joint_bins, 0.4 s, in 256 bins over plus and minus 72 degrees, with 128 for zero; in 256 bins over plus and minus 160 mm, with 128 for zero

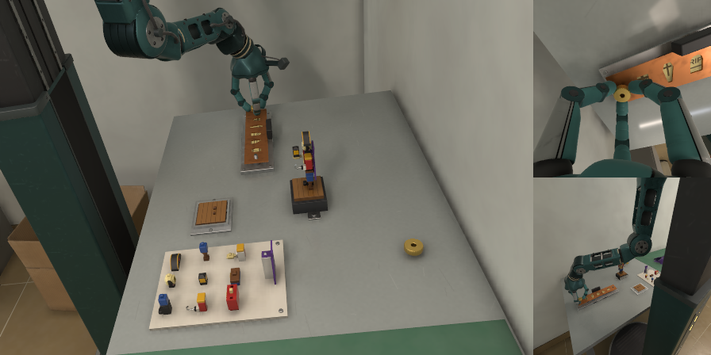R joints -59 -1 81 -23 -45 -143, 280 278 43, 0 0 -100, -83 -56 0, 22, tips 0 -19 152, 17 10 153, -17 10 153. Torso joints 813. Base. Camera 287 -851 622, -1 81 -58, 99 -8 -12

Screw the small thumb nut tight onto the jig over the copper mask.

121 132 123 107 109 172 7 128 134 124 118 123 122 141 120 121 128 128 128 128
